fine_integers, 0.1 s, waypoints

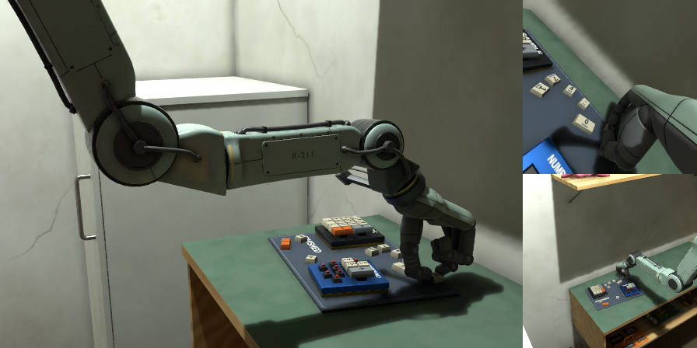R 688 -41 9, 0 -11 -99, 100 -2 1, 3, tips 22 38 129, 24 69 131, 8 52 82, -13 49 72. Camera 62 -713 394, 42 88 -23, 90 -44 -2
68815,-4080,890,21824,21377,-1196,336,2229,3801,12866,2425,6932,13092,831,5161,8154,-1339,4876,7244

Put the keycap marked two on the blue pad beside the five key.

68097,-3714,1979,21827,21379,-1196,0,2258,4190,12722,2468,6547,12929,828,5173,8016,-1338,4947,7133
